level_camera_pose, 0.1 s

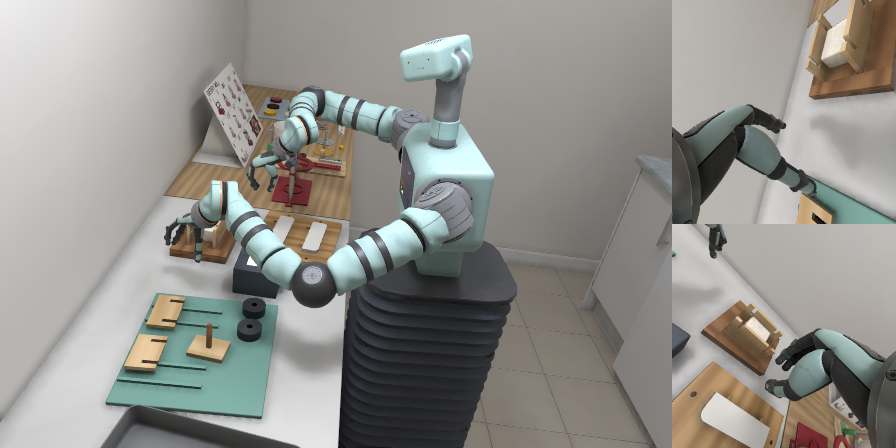R -110 663 1350, 6 99 10, -97 3 24, 24, tips 13 21 104, 18 57 106, 4 58 105. L -265 742 1131, -15 98 -13, 79 4 -62, 81, tips 13 8 104, 18 -83 106, 3 -87 106. Base. Camera 1710, 6 48 87, 99 -13 0
R473666587506599510403503524024t500500500i500500500m500500500 L434686533485598487579504438081t500500500i500500500m500500500 B500500500

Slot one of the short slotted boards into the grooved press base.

R473666588506599510403503524025t500499500 L433686524488598486587503451081i500496499m500499500
